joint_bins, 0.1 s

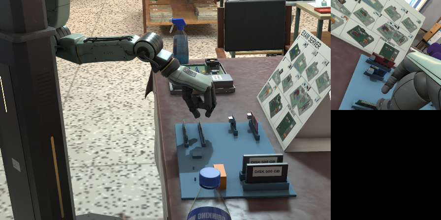R joints 69 -19 116 12 -54 -12, 276 -348 848, 12 -10 -99, 51 -85 15, 4, tips 19 39 148, 21 73 150, 8 53 90, -14 48 79. Torso joints 730. Base. Camera -669 -1157 1398, 64 66 -40, 71 -70 -2

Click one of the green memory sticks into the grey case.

132 129 125 131 130 124 10 128 128 128 128 128 128 128 128 128 128 128 128 128 128 128 128
